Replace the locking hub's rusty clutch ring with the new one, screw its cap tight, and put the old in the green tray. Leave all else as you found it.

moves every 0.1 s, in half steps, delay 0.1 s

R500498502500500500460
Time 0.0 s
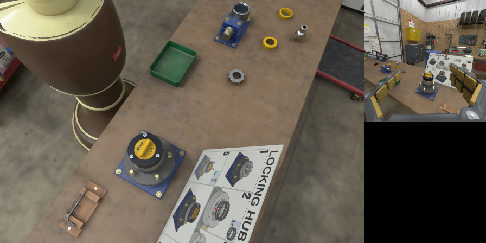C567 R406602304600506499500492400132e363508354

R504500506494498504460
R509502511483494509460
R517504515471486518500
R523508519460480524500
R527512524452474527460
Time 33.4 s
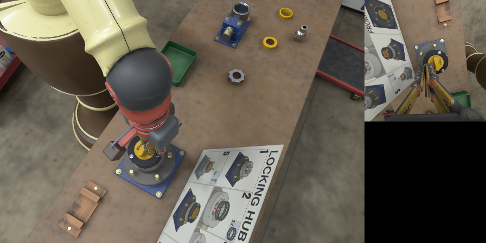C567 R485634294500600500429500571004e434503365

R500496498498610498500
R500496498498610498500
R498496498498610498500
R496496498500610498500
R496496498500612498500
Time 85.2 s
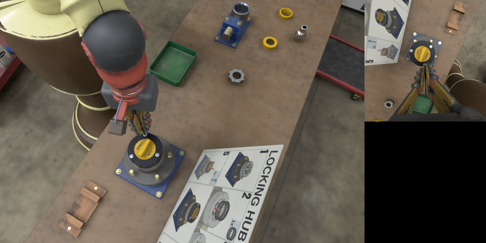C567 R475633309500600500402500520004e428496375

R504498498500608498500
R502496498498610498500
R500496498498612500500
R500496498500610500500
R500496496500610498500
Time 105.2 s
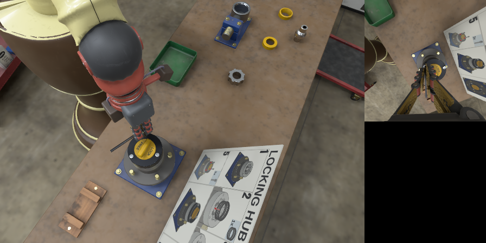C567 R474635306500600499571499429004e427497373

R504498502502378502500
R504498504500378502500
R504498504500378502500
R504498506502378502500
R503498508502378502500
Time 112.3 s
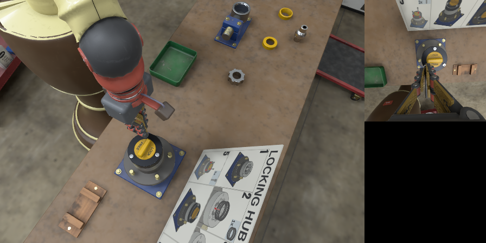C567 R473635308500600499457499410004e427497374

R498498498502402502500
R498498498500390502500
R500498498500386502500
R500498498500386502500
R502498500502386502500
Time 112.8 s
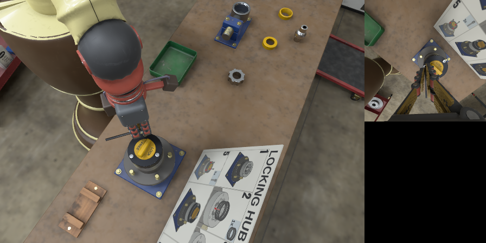C567 R473635306500600499542499409004e427497374

R502498500502386502500
R504498500502384502500
R504498502500384502500
R504498504500386502500
R504498506500386502500
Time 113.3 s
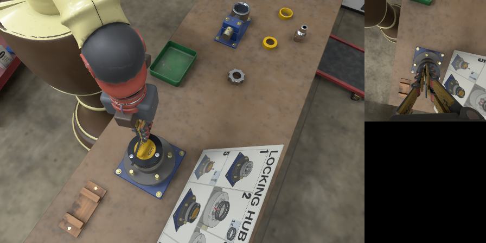C567 R475635305500600499600500491004e428498373

R504498506502386502500
R504498506502386502500
R501498508502384502500
R501498510502384502500
R499498510502386502500
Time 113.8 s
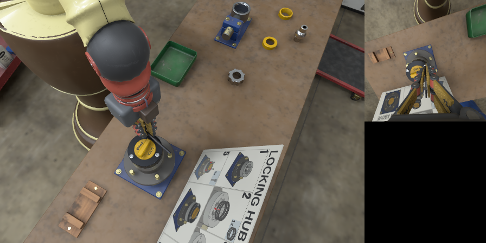C567 R476635306500600499558501581004e429498373

R499498510502386502500
R497498510500386502500
R495498510500386502500
R495498510502386502500
R495498508502386502500
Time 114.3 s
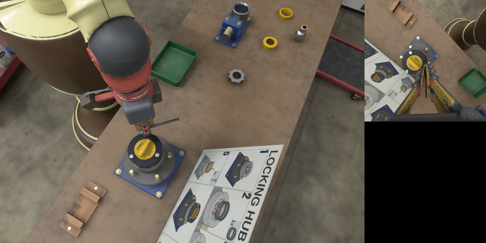C567 R476635308500600499459501591004e428497374

R494498508502388502500
R494498506500404502500
R496496506500426502500
R498490504
R498484504502500500500
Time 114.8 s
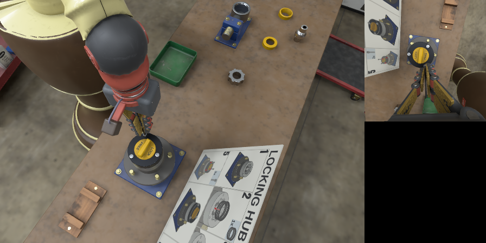C567 R475635309500600499403500525004e428497375

R500480502500538498500
R502480502500568498500
R504480498500592500500
R504482496500606500500
R500488494500612500500
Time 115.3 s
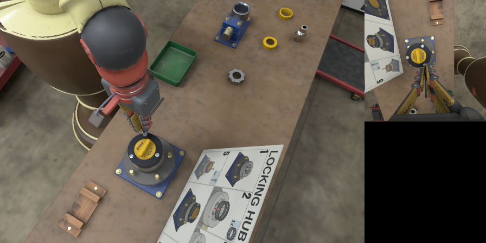C567 R476631308500600500420500561004e427496376

R497494490498614498500
R495496486498614498500
R491496483498614498500
R489496481500614498500
R487496481500614498500
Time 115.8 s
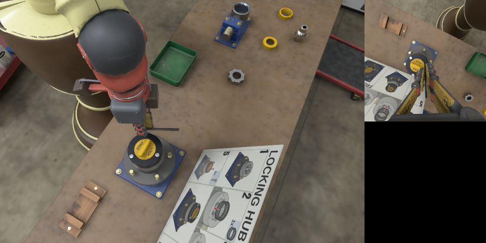C567 R475630305500600500512500599004e427496374

R485496479500614500500
R483496479498614500500
R481496481498614500500
R483496481498614498500
R483496481498614498500
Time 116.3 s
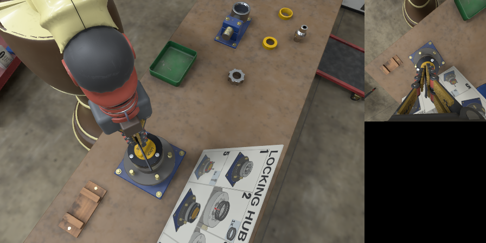C567 R471630299499600500592501539004e426497371

R483496483498612498500
R483496487498612500500
R485496491498614500500
R486496493498614498500
R488498495498614498500
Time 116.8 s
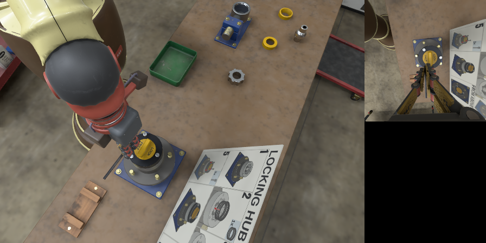C567 R468630294499600499580500440004e425498368

R492504499500614498500
R496510504500612498500
R498514506498604500500
R497512508498594500500
R499510508500572498500
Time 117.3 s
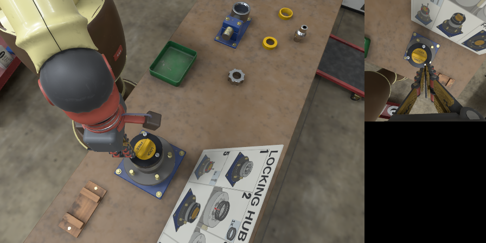C567 R466632293500600500491499400004e425499367

R500506506500550498500
R498504504500526500500
hold
hold
hold
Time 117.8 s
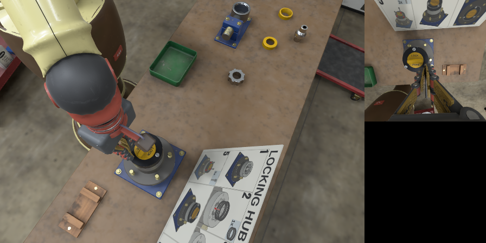C567 R466635294500600500453500412004e425500366

hold
R500496502
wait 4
R498498504500502500500
R498500504
R498502502
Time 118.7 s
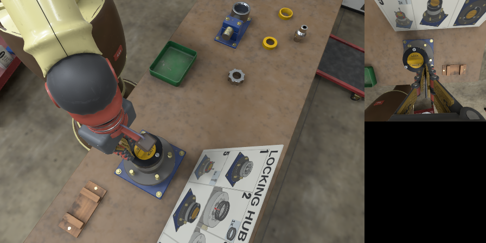C567 R466635294500600500453500412004e425500366

R498502502
R500504502
R500506502
hold
hold
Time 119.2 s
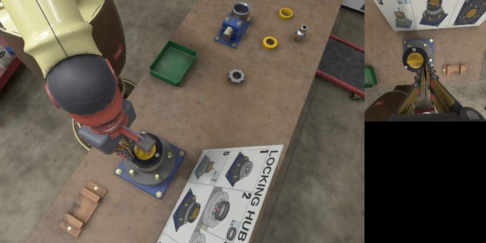C567 R466635294500600500452500412004e426500366

R498504502500484500500
R498502500500474500500
R498502502500492500500
R500498506498520500500
R500496506498536500500
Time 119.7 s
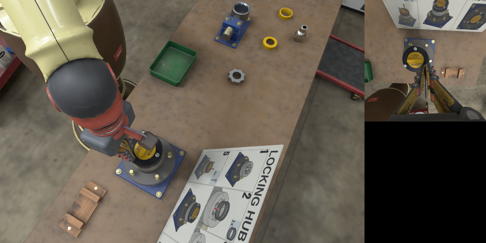C567 R466636293500600500460500408004e426501365

R500498506500534500500
R498498504500506500500
R498498504500480500500
R498498502500480500500
hold
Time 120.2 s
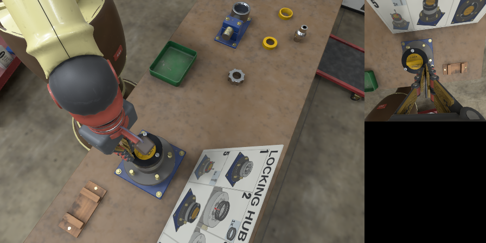C567 R466636294500600499449499414004e426500366

hold
R498498502500476500500
R498498502500448500500
R498496500502420502500
R498496500502400502500
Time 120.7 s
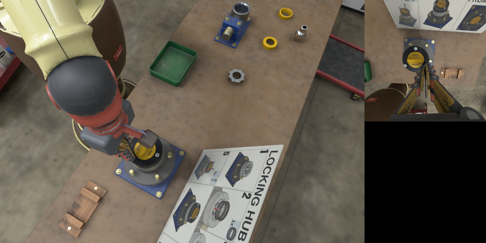C567 R466636293500600499469499405004e426500366

R498496498502388502500
R500498498500386500500
R502496498500384500500
R502496500500382502500
R504496500500382502500
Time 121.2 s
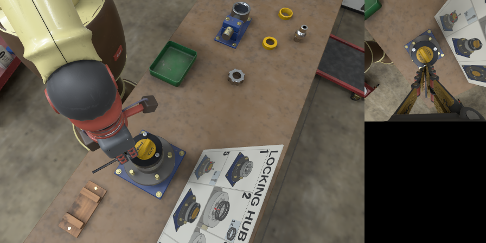C567 R466636292500600499562499422004e426501365

R504496502502382502500
R504498502502382502500
R504498504502382502500
R504498506502382502500
R504498506502382502500
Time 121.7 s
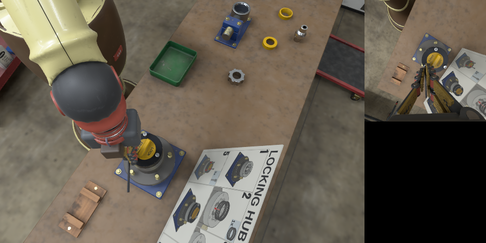C567 R468636291500600499598500519004e427501365

R501498508502382500500
R501496508502382500500
R499496510500382502500
R499496510500384502500
R497496510502384502500
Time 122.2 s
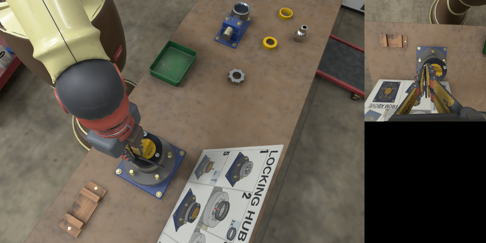C567 R469636292500600499529501596004e427501365

R497498510502382502500
R495498510502382502500
R495496508500382502500
R494496508500382502500
R494496508500386502500
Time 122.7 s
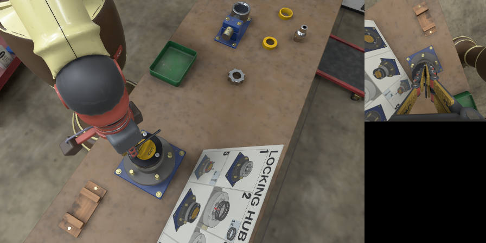C567 R468636294500600499429500571004e427500366

R494496506502404502500
R494496504502426502500
R496490504
R498484504500500500500
R500484504500540500500
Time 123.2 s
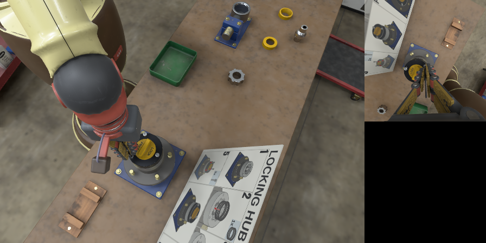C567 R467636294500600500400500503004e426500366

R502490502498568500500
R504496498498590498500
R506496498500604498500
R504496498500610498500
R502496498498610500500
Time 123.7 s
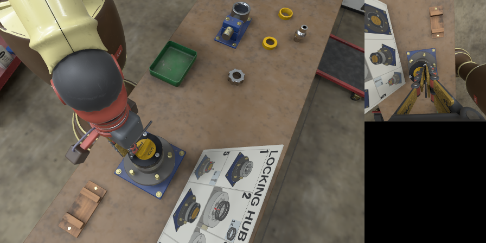C567 R468634294500600500422500563004e426500367

R500496498498610500500
R500496496500610498500
R498496496500610498500
R498496496500610498500
R496496498498610498500
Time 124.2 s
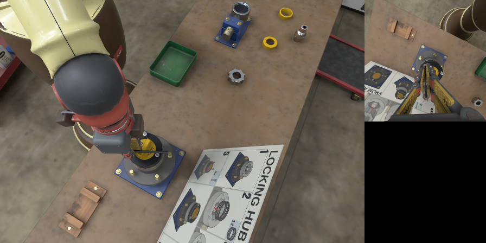C567 R469634293500600500512500599004e427500366

R496496500498610500500
R494496500500610500500
R494496500500610498500
R492498499498612498500
R492496501498612498500
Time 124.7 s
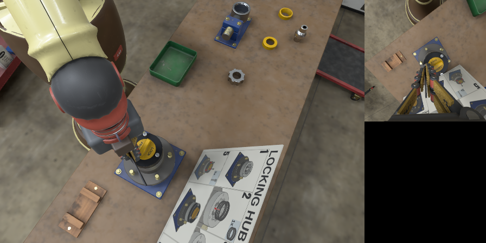C567 R468634292500600500591500542004e426501365

R494496504500610498500
R494496506500610498500
R494496506500610500500
R496496506498610500500
R495496508498610500500
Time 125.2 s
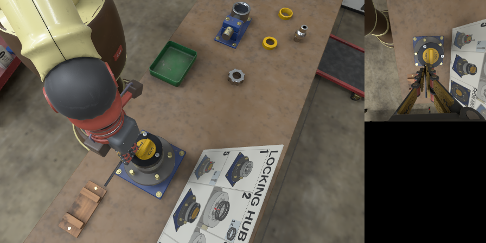C567 R466634292500600500584500445004e426500365

R495496508498610498500
R497496508498610498500
R497496508500610498500
R499496508500604498500
R499496508500594498500
